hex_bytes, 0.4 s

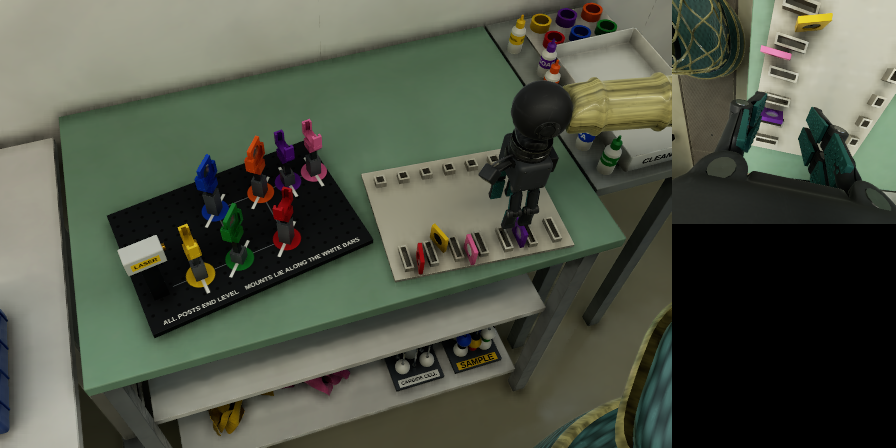R 295 945 716, 0 100 1, -20 -1 98, 54. Camera 1849, -1 81 58, 100 1 0

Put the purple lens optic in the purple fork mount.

60276194C7EF7F5791838
